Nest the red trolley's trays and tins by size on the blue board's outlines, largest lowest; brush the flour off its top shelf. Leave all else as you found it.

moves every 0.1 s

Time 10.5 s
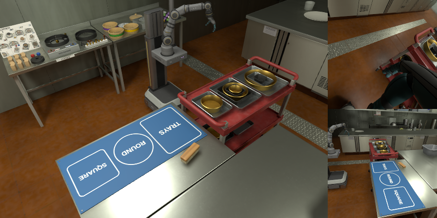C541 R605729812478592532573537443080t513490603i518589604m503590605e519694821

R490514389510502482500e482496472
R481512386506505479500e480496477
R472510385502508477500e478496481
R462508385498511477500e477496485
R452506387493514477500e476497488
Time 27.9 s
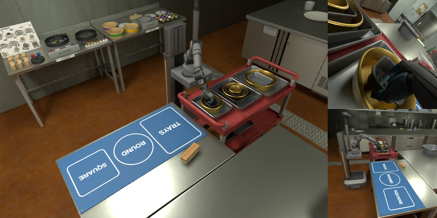C541 R572772583501600503563502422002t513525606i517540600m504540596e554706676

R500481500t500499499i500502500m500503501
R500471500t500492499i501512504m499510505
R500462501500501500500t499494499i501515505m499512507
R498452503499502501500i501514505m499512507
R497444505497503501500t499500500m500508505
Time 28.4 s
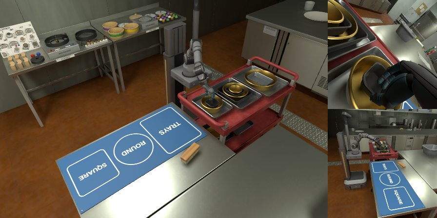C541 R572760584501600503562502422022t513520604i518556604m503553603e554704678

R495445506497504501500i500502501m500505502
R496452506i500501500m500503501
R497467504498503500500
hold
hold
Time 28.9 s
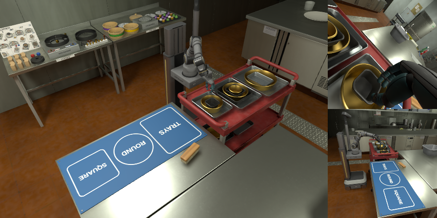C541 R570746585500600500559500419024t512521605i518557605m503557605e554701683

Ri500500501
hold
hold
R509501507
R519502516
R534504529
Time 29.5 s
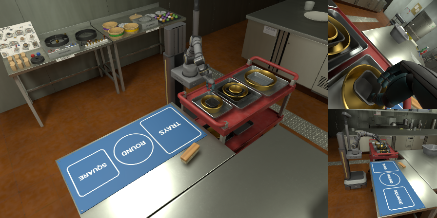C541 R572746587500600500559500419024t512521605i518557606m503557605e554700684

R545505539499500499500
R553507547
R557507551499500499500
R559507552499499499500
R559507552499499499500
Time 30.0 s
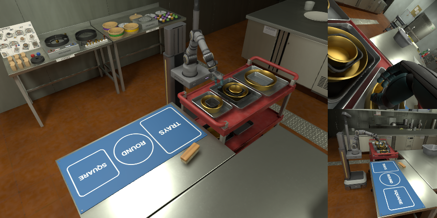C541 R591748602501600499559498419024t512521605i518557606m503557605e556694698

R559507552499499499500
R559507552499500499500
R559508552499500499500
R559507552498500499500
R560507552
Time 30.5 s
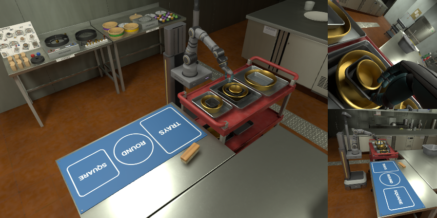C541 R614751621502600497559496419024t512521605i518557606m503557605e556691708

R560507552499500498500
R560507552499500498500
R559508552499500498500
R559508552
R559507551499500498500
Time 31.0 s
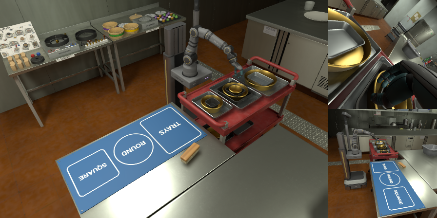C541 R637754639503600495559494420024t512521605i518557606m503557605e559691710

R559507551499500498500
R559507552
R559507552499500498500
R558507550
R551506544498500498500
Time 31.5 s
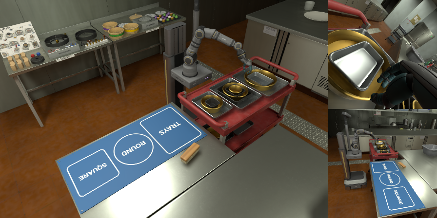C541 R659756658505600494559492420024t512521605i518557606m503557605e569694709

R541505536
R526503523
hold
R505501504
hold
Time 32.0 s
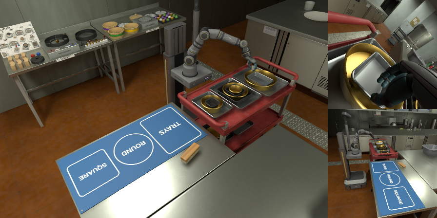C541 R670758667506600492559490420024t512521605i518557606m503557605e576697710

R500500500
hold
hold
hold
R499499499
R499499498
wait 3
R500507497
R502514496500501500500
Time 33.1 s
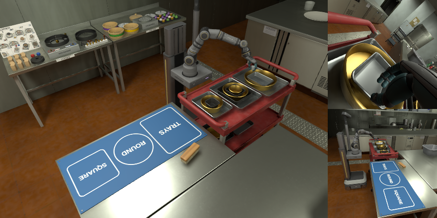C541 R670758666506599492559490420024t512521605i518557606m503557605e576697710

R502521494500502500500
R503524495
R502524496
R502523497
R501521496
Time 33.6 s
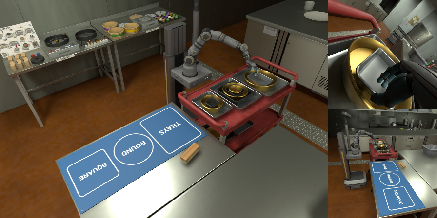C541 R671765665506599492558490419024t512521605i518557606m503557605e579698709

R501519496
R502518495
R502516496
R502512497t501499500
hold
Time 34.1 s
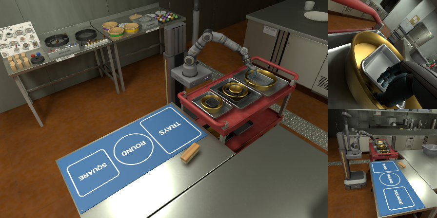C541 R672773663506600492558490419023t512522604i518557606m503557605e582700708

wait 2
Rt500498500
hold
Rt500499500i500495499m500494500
Ri500483494m501485492
Rt501509500m501485492
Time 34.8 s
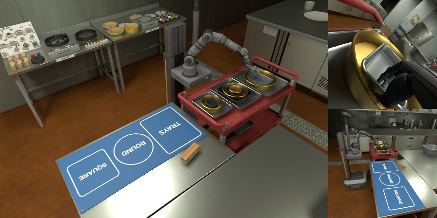C541 R672774663506600492558490419019t513521604i518552604m503552604e582700708

Rt502516499i499484493m501485491
Ri498487492m500487490
Ri499490492m500490491
Ri499486490m501488489
Rt501510498i499488492m501490491
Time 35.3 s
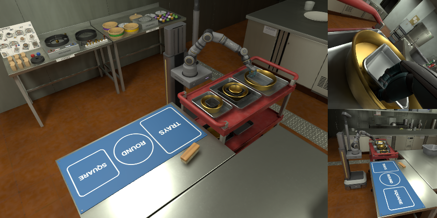C541 R673774663506599492558490419000t514526606i517537597m504538594e582700708

Rt501512497i500490493m501491493
Ri500492495m501493495
R499500499501501501500i500493495m501494495
hold
hold
hold
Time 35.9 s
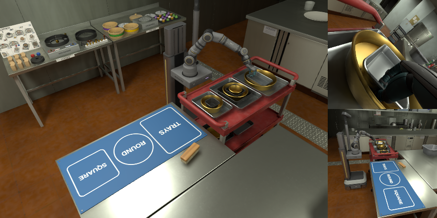C541 R673774663506599492558490419000t514525606i517535596m504537593e583700708

hold
R499491500500500499500
R499481500498500498500
R499467500497500497500
R499456500495500496500
R499444499495500496500
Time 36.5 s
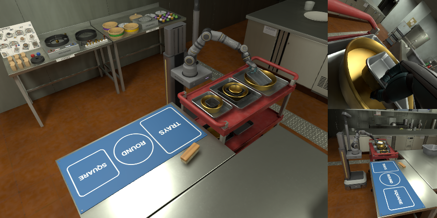C541 R673765663509599488557485419000t514524606i517535596m504535592e580699709

R499436500495500496500m501495495
R499431499
R499432499497500498500
R499441500497500498500
R499453500t500515496
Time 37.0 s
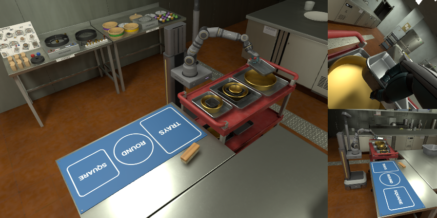C541 R673743663511598484557480420000t514524606i517535596m504535591e574696711

R499470500
R499483499
hold
hold
hold
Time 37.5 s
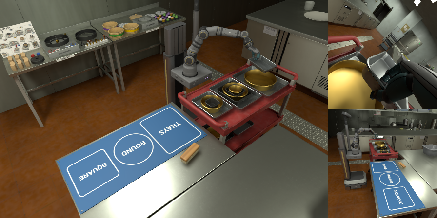C541 R672736663512598483557479420000t514524606i517535596m504535591e574695711

hold
hold
B500497500
B500493500
B500487500
B500481500
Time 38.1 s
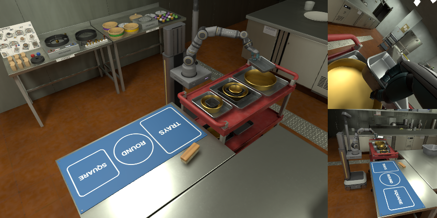C541 R670736661512598483557479420000t514524606i517535596m504535591e571695709

B501475500
B501469500
B501464500
B500459500
B501454500
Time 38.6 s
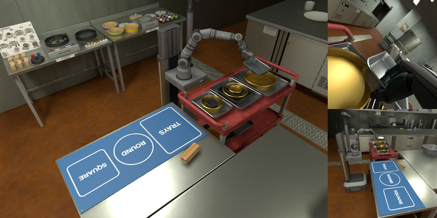C541 R656736651512598483557479420000t514524606i517535596m504535591e559695700

B501449500
B501445500
B501441500
B501437499
B501433499
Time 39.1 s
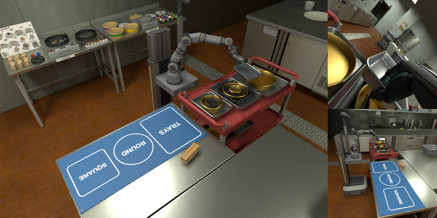C541 R633736634512598483556479420000t514524606i517535596m504535591e537695684

B501429500
B502427500
B502424500
B502422500
B501420500
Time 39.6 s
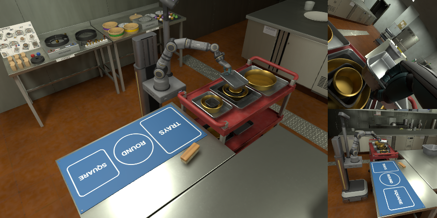C541 R607736614512598483556479420000t514524606i517535596m504535591e508695662

B501420500
B501419499
B502418500
B502417500
B502418500
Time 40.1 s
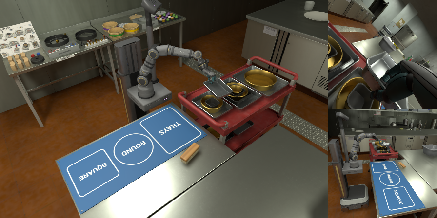C541 R571736587512598483556479420000t514524606i517535596m504535591e475695638

B501419499
B501420500
B501421500
B502424500
B502426499
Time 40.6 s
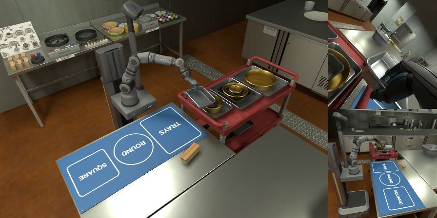C541 R539735564512598483556479420000t514524606i517535596m504535591e444695614

B502429500
B501432500
B501436500
B501439500
B501443500
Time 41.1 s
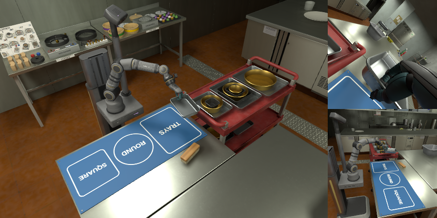C541 R513736545512598483556479420000t514524606i517535596m504535591e417695594

B501447500
B501453500
B501458500
B501463500
B500467500
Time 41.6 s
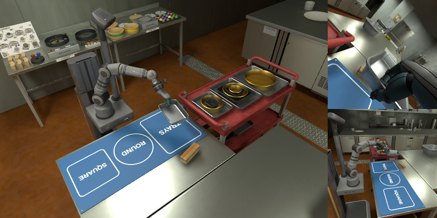C541 R497736533512598483556479420000t514524606i517535596m504535591e399695580

B500473500
B500479499
B501485500
B501490500
B502495500
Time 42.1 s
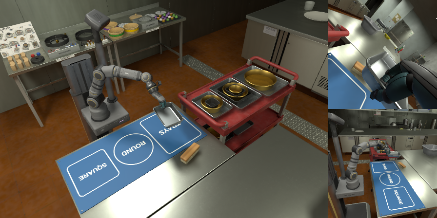C541 R489736526512598483556479420000t514524606i517535596m504535591e391695574

B510495500
B524491500
B538486500
B544484500
B539485500
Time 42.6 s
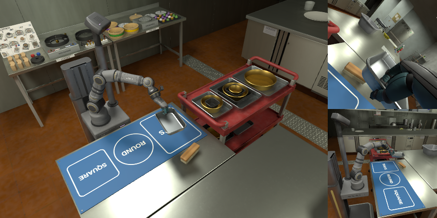C541 R493736511512598483556479420000t514524606i517535596m504535591e394695561

B526490500
hold
hold
hold
hold
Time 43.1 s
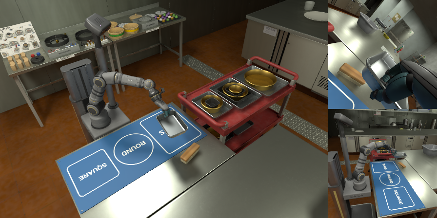C541 R494735507512598483556479420000t514524606i517535596m505535591e396695555

hold
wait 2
R494504491
R488510481500499500500
R478519466500498500500
R471526454500497501500
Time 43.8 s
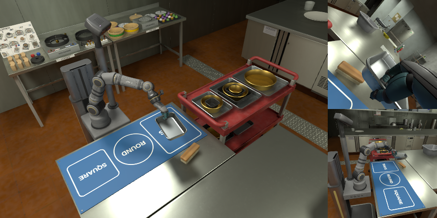C541 R492738503512598483557479421000t514524606i517535596m505535591e394695554

R466531446500497501500
R463532442500497501500
R462534441501497501500
R462534441501497500500
R462534441500496500500
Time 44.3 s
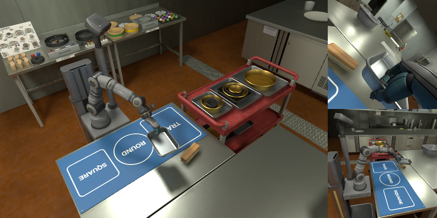C541 R478750483511598484561481423000t514524606i517535596m505535591e390694550

R462534441500496500500
R461534441500496501500
R462534440500497501500
R461534440500497501500
R462534440500497500500
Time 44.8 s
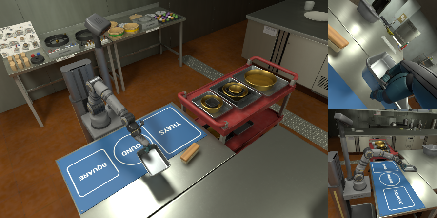C541 R464763462511598485564482426000t514524606i517535596m505535591e388697540

R462533441500497500500
R462533441500497500500
R462533441500496501500
R462534441
R464533444500496500500
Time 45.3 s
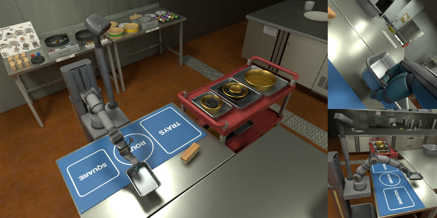C541 R449776441510599487568483428000t514524606i517535596m505535591e382705522

R467532450500497500500
R476530464
R486528478501499501500
R495523490504499505500
R499518496508500509500
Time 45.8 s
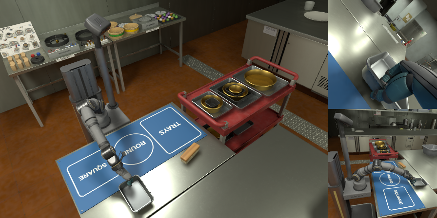C541 R440787428509599488570485430000t514524606i517535596m505535591e377716511

R501513498510500511500
R501510499510500511500
R501508500507500509500
hold
hold
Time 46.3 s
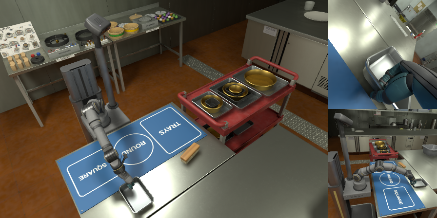C541 R440791427499600498571499430000t515523606i517536596m505535590e383720509

hold
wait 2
R499502501502500501500t500508498i500496497m500497498
Rt501500500i500499500m500499500
R499501501t500499500i500501500m500501500
R500499501t500498500i500502500m500501500
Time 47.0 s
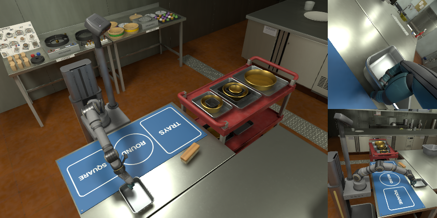C541 R440791427498600499571501429000t515523605i517537597m504536591e383720509

R500492501t500497500i500502500m500502500
R500483501t500495500i500503501m499503502
R499472501t499493500i500510505m499509507
R499464501500501500500t499494500m499507506
R497454503500503499500t500497500i500505503m500504504
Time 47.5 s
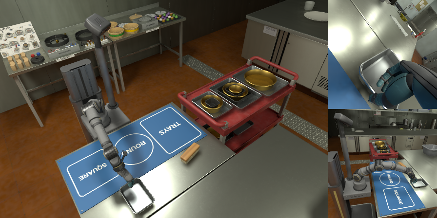C541 R440785428497600500571502429014t514517605i517546600m503543596e383718510

R496445506500505499500t500501500i500502502m500504503
R494437509500507499500t499503499i500505502m500508505
R493433511500508499500t499504499i501507503m500510506
R493431513500509499500i501508502m500509505
R493432513500509498500i501506502m500506504
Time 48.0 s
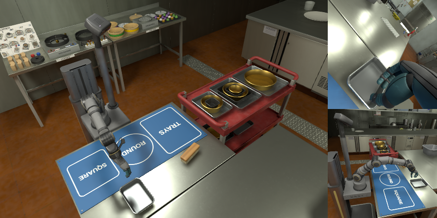C541 R438760431499600500564501423022t513520604i518554604m503554603e383709517

R493440511500508499500m500504502
R494452509500506499500i500502501
R496469506
R498483503
hold
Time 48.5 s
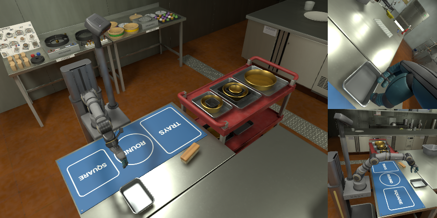C541 R437746434500600500559500419024t513520604i518557605m503557605e383705523

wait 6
R500500500
hold
hold
B496502500
B485507500
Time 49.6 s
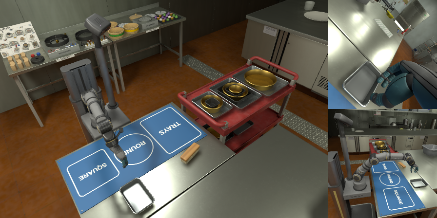C541 R437746435500600500559500419024t513520604i518557605m503557605e383705523

B470515500
B458520500
B455522500
B461518500
B475512500
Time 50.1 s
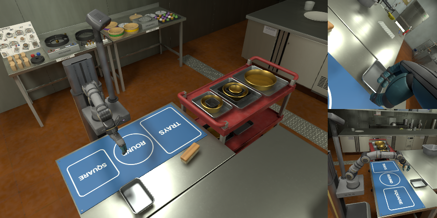C541 R433745456500600499559500419024t513520604i518557605m503557605e379705543

B490505500
B499504500
B501506500
B499511500
B498515500
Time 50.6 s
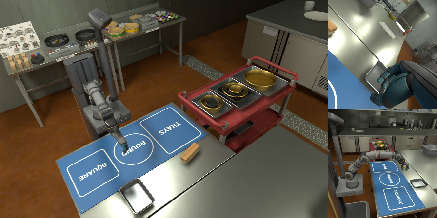C541 R435745458500600500559500419024t513520604i518557605m503557605e380705547

B497520500
B497524500
B497528500
B497532500
B497536500
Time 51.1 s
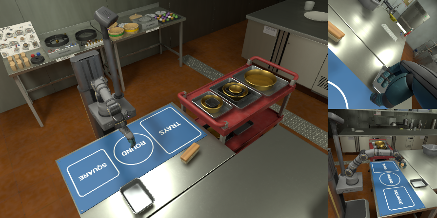C541 R444745466500600500559500419024t513520604i518557605m503557605e390705555

B496540500
B495543499
B495546499
B495550500
B494554500
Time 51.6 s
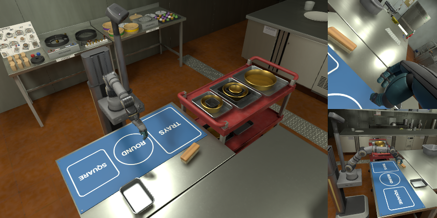C541 R462745482500600500559500419024t513520604i518557605m503557605e406705569

B494557500
B493559499
B493562500
B493565500
B493568500
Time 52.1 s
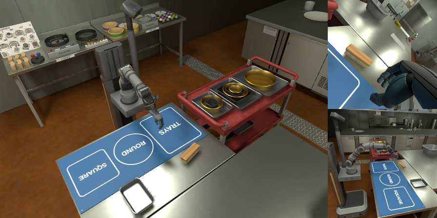C541 R482745501500600500559500419024t513520604i518557605m503557605e428705589

B493571499
B492573499
B492575499
B492576500
B492578500
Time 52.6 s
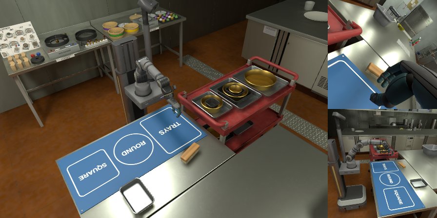C541 R512745527500600500558500419024t513520604i518557605m503557605e455705613

B492579500
B491580499
B491581499
B491583499
B491584500
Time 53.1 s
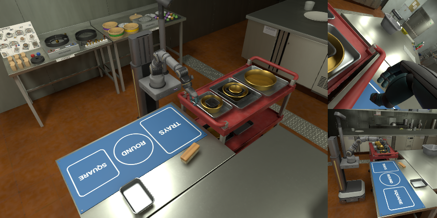C541 R542745553500600500558500419024t513520604i518557605m503557605e485705640

B491584500
B491583500
B491583499
B491583499
B491583499
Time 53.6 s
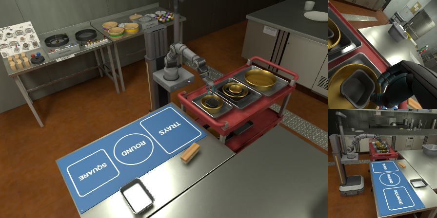C541 R573745581500600500558500419024t513520604i518557605m503557605e517705667

B491582500
B492581500
B492580500
B492579499
B491578499
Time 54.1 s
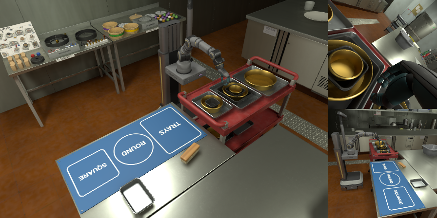C541 R603745607500600500558500419024t513520604i518557605m503557605e547705693

B492576499
B492574500
B492571500
B492569500
B493567499
